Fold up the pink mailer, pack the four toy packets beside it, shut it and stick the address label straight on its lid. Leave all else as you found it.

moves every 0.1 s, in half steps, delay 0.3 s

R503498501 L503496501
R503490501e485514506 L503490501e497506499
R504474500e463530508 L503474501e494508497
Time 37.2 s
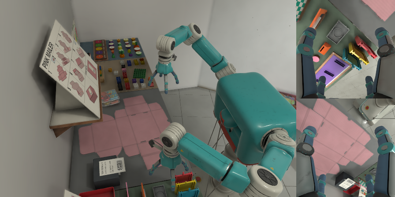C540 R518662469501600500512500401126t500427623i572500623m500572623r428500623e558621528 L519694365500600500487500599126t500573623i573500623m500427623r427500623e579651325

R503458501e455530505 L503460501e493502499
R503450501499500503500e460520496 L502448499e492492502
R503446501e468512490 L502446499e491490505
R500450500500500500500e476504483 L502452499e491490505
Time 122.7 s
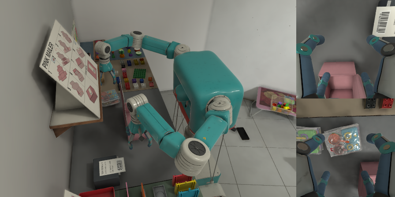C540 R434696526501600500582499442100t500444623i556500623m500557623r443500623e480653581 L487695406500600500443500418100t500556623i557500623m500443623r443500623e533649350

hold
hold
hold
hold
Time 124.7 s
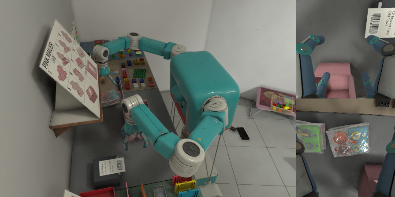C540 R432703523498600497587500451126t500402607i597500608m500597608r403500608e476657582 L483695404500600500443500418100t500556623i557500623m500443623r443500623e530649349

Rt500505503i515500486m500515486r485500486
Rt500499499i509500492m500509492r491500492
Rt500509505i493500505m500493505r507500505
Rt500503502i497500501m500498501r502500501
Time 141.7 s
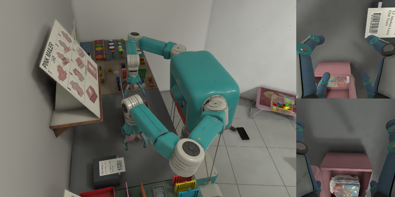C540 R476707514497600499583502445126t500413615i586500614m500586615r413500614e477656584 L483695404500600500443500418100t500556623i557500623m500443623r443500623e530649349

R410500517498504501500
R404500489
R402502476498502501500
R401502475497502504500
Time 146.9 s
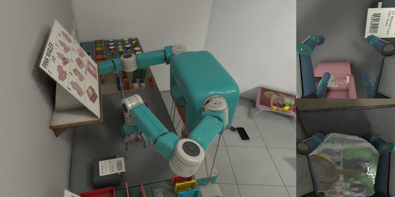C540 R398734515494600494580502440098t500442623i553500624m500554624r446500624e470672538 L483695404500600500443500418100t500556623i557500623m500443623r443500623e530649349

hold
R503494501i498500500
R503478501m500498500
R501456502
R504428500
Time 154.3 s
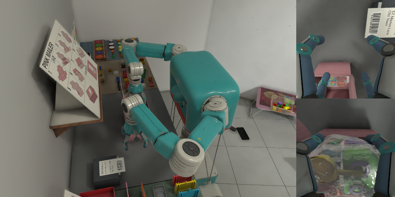C540 R481707486496600499583503445099t500443623i554500623m500555623r445500623e469658557 L483695404500600500443500418100t500556623i557500623m500443623r443500623e530649349

R502538499
R500552500
R501560502
R501562502e502530499
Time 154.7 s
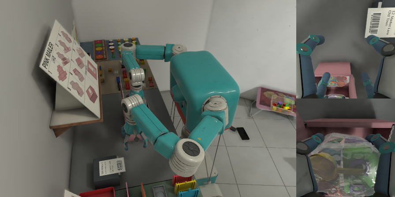C540 R482713481495600499583503445099t500443623i554500623m500555623r445500623e469661552 L483695404500600500443500418100t500556623i557500623m500443623r443500623e530649349

R500554500
R502542499
R503524501
hold
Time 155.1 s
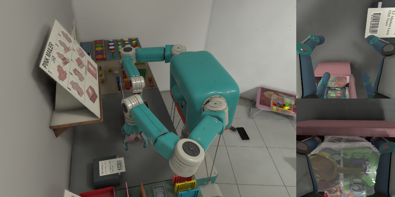C540 R481726481495600499583503445099t500443623i554500623m500555623r445500623e469668552 L483695404500600500443500418100t500556623i557500623m500443623r443500623e530649349

hold
hold
hold
R502498499i498500500m500498500
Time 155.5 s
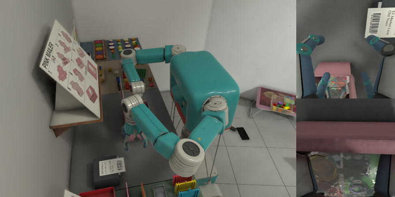C540 R481732481495600499583503445099t500443623i554500623m500555623r445500623e469671552 L483695404500600500443500418100t500556623i557500623m500443623r443500623e530649349

R501498497t500496501i503500501m500504501r497500501
R503498496t500490502i513500501m500513501r487500501
Rt500487500i518500499m500518499r483500499
R501496497i515500498m500515498r485500498
R501496497t500492498i511500498m500510498
R504498498t500496499i508500498m500503499r497500499
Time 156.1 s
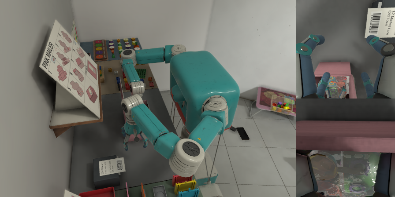C540 R482732481495600499583503445110t500437624i560500624m500560624r439500624e469672552 L483695404500600500443500418100t500556623i557500623m500443623r443500623e530649349

R504496498
R502484499m500498500r501500500
R502468499i502500499m500499500
R503444501i501500499
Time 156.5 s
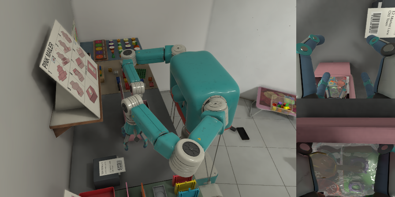C540 R482732480495600499583503445126t500426622i575500622m500576622r425500622e469672551 L483695404500600500443500418100t500556623i557500623m500443623r443500623e530649349

R501422502i499500500
R501410502i497500501
R503412501i497500501
R504444500
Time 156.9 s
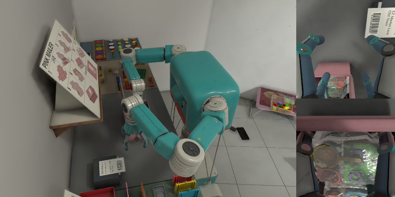C540 R482726480495600499583503445126t500426622i578500621m500574622r426500622e469668551 L483695404500600500443500418100t500556623i557500623m500443623r443500623e530649349

R503480501
hold
hold
hold
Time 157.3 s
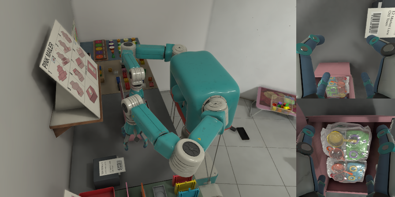C540 R482709480495600499583503445126t500426622i574500622m500574622r426500622e469658551 L483695404500600500443500418100t500556623i557500623m500443623r443500623e530649349

hold
hold
hold
hold
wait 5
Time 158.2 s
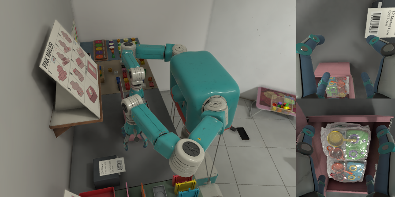C540 R482709480495600499583503445126t500426622i574500622m500574622r426500622e469658551 L483695404500600500443500418100t500556623i557500623m500443623r443500623e530649349

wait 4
B495500501
B484500501
B470500498
L508494503 B458501493
B449502492
B444502492
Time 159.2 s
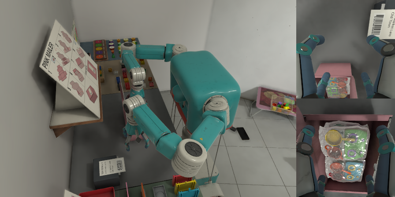C540 R484710479496600499584503446126t500426622i574500622m500574622r426500622e471658550 L487695404500600500444500417100t500556623i557500623m500443623r443500623e535649349

B443502494
B446502495
B454502496
B465502497
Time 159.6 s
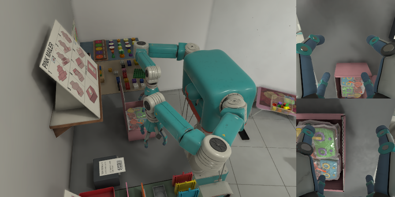C540 R506709484495600499584503446126t500426622i574500622m500574622r426500622e492658555 L508695409500600500444500417100t500556623i557500623m500443623r443500623e555649353

B479502498
hold
hold
hold
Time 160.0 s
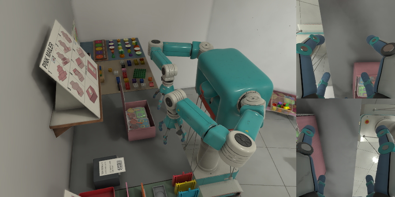C540 R526709488495600499583503445126t500426622i574500622m500574622r426500622e512658559 L528695413500600500443500418100t500556623i557500623m500443623r443500623e574649357

hold
hold
hold
R462478518489500497500t500503501i497500501m500496501r505500501 L471488506512500501500t500497500i497500500m500503500r503500500 B500500500
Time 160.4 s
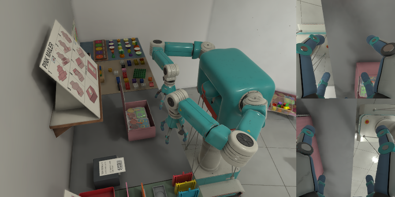C540 R527710489495600499583503445126t500426622i574500622m500574622r426500622e515658560 L529695414500600500443500418100t500556623i557500623m500443623r443500623e575649358

R425458534480500492500t500512501i488500501m500487501r513500501 L445476511522498504500t500489500i489500500m500511500r511500500
R410452544478500491500t500512501m500487501r514500501 L435472514527498504500t500488500i488500500m500512500r512500500
R411454542478498491500t500511500i489500500m500488500r512500500 L434472512527500504500i488500500m500512500r512500500
R412454539476498492500t500508499i490500499m500490499r511500499 L436474511527498504500t500495500i488500500m500512500r512500500
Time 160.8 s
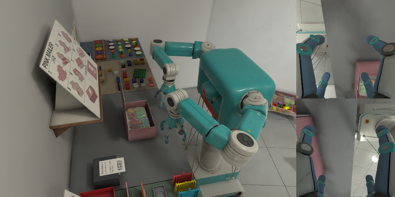C540 R524708490496600496583501445126t500426623i574500623m500573623r427500622e515658564 L527694414500600503443503418099t500556623i556500623m500444623r444500623e574649358

R411452542476500492500i490500500m500489500r511500500 L435472514528498506500t500497500i488500500m500512500r512500500
R411452542477500490500t500505500i489500500m500489500r512500500 L435472514528498506500t500496500i488500500m500512500r512500500
R412454539477500490500t500506500i488500500m500488500r512500500 L434474512527498504500t500489500i495500500m500505500r505500500
R413454541476500492500t500507500i489500500m500488500r512500500 L434476512527498504500t500491500i498500500
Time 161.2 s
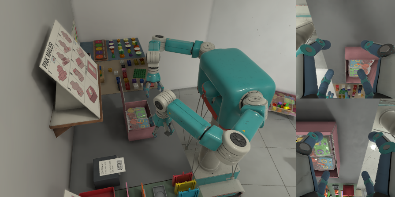C540 R505698499503597478583485446103t500441623i559500624m500557623r444500623e518659580 L512688417497597524444518419073t500544623i542500623m500458623r458500623e570652361

R413456541477500494500t500509500i489500500m500488500r512500500 L436476511525500505500t500492499i488500497m500512497r512500497e468504530
R408460532480500492500t500509500i488500500m500488500r511500500e491488473 L433484505520500503500t500497500i498500500m500502500r502500500
R406468519483498493500t500509500i488500500m500495500r505500500 L428490499513498502500t500493498i490500497m500510497r510500497
R419482504489500497500t500511500i495500500m500495500r505500500 L436496495t500484495i481500493m500519493r519500493
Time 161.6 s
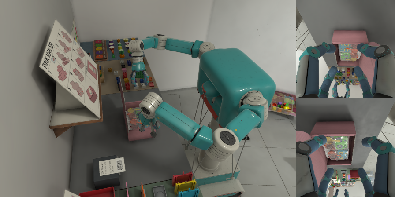C540 R485688508510591460581470450082t500448623i545500623m500544623r458500623e520660586 L497683421494590544445533424055t500535623i533500623m500467623r467500623e563655367

R435498491t500512500i495500500m500496500 L450500494t500500501i503500501m500497501r497500501
R440502484t500503499i493500498m500493498r507500498 L456500494t500505502i509500503m500491503r491500503
R458502488501500502500t500512497i478500493m500479493r520500493 L469500493
R482500496t500503499i496500499m500496499r504500499 L487500498
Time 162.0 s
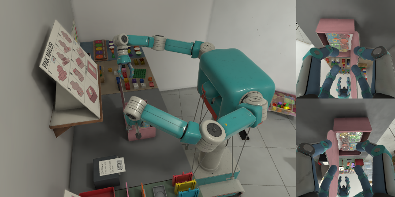C540 R465682512514585449580460456061t500460623i534500624m500534623r467500623e517657576 L481681421493585553444540427034t500526621i521500620m500478620r478500620e554655378

Rt500512497i488500496m500488496r511500496
Rt500498501i511500503m500510503r489500503
Rt500497502m500510503r490500503
hold
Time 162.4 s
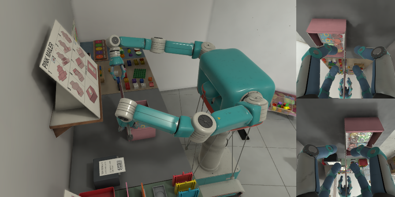C540 R456683510514585449580460456036t500471621i520500620m500521620r480500620e515654561 L474682420493585552444540427046t500530623i529500623m500471623r470500623e549654386

R504500498t500503501i497500501m500498501r502500501 L502500504t500495500i495500500m500505500r505500500
R509514491i496500500m500496500r504500500 L502514512501500502500
R511530483499502503500t500505500i495500500m500495500 L503530523499502503500t500495500i495500500m500505500r505500500
R513538477t500505500i495500500m500495500r504500500 L502536526499502503500t500495500i495500500m500505500r505500500
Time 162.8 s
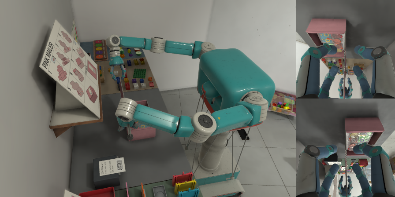C540 R456683510514585449580460455046t500470623i529500623m500529623r471500623e515654562 L475682421492585552444540427047t500531623i530500623m500470623r470500623e549654386

R514532479t500505500m500495500r504500500 L502532526t500495500i495500500m500505500r505500500
R510516488498500501500t500505500i495500500m500495500r504500500 L503518514501500502500t500495500i495500500m500505500r505500500
Rt500505500i495500500m500495500r504500500 Lt500495500i495500500m500505500r505500500
Rt500505500i495500500m500495500r504500500 Lt500495500i495500500m500505500r505500500
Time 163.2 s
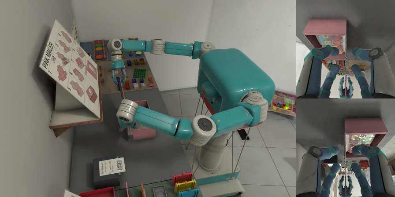C540 R458689507512585449580461455036t500475623i524500623m500524623r475500623e515659565 L475688425492585552443539428036t500524623i525500623m500475623r475500623e549657385

Rt500505500i495500500m500495500r504500500 Lt500495500i495500500m500505500r505500500
Rt500505500i495500500m500495500r504500500 Lt500495500i495500500m500505500r505500500
R503498501500502500500t500505500i495500500m500495500r504500500 L503496501500496500500t500495500i495500500m500505500r505500500
R510498502501514502500t500505500i495500500m500495500r504500500 L511496503499482503500t500495500i495500500m500505500r506500500
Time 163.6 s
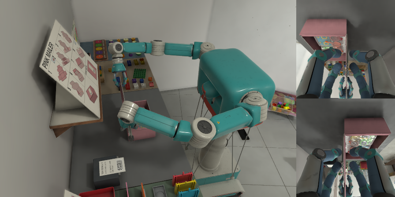C540 R459691505512585448580461455024t500482623i519500623m500519623r479500623e515661566 L475691426491585552443539428024t500518623i519500623m500481623r481500623e549659384

R519496502499526503500t500505500i495500500m500495500r504500500e511508560 L522498507500470504500t500495500i494500500m500506500r506500500e533502447
R524496503499530503500t500505500i494500500m500494500r505500500e512504562 L527496509500464504500t500495500i494500500m500506500r506500500e537496445
R524496503499530503500t500500499i494500500m500496500r505500500 L528498510499464503500t500500499i494500500m500506500r506500500
R521500501499530503500t500499499i494500499m500500499r505500500 L524500512501464502500t500500499i494500499m500501499r506500499
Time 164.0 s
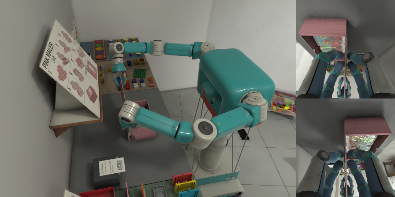C540 R459691505509585448578462451013t500487623i513500623m500513623r484500623e515662569 L475691427488585552447538424012t500512623i514500623m500486623r486500624e551660381

R521498498497530504500i494500499r505500500 L523500513502464504500t500496498i497500498m500504498r503500498
R524498499496530502500i499500499r505500500 L523502515502464504500t500484492i483500489m500519488r518500488
R523498497496528502500t500503499i497500498m500498499r501500499 L522500516502464504500t500475484i471500476m500532476r530500475
R522500495496528502500t500514493i481500488m500482490r516500490 L520500517502464504500t500471478i465500467m500537466r536500466
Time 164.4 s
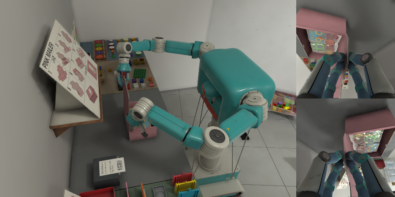C540 R463691505495585447566463435010t500487624i508500624m500510624r489500623e518662581 L480690428472584546469537413009t500512624i508500624m500490624r491500624e559659371

R521500493496530502500t500524485i469500475m500470478r528500477 L518500518503464505500r535500467
R520500492496530502500t500528479i464500465m500465468r534500468 L517500520505462504500
R520498490496530502500i465500466 L516500521505462504500e499488503
R520498490496530502500m500466469 L514500522503464505500t500474480e494486505
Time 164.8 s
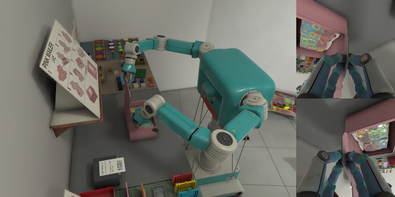C540 R467692505481583448551463422009t500487624i506500623m500509622r492500623e521663589 L484691431458583537492537408004t500509623i506500622m500492623r493500623e563657366

R520498490495530503500t500524481 L514502522503464505500
R519498488495530503500 L512502523505464504500
R518498486495530503500e499492498 L510502524505466506500
R517498485495530503500e496488488 L509502527504466507500
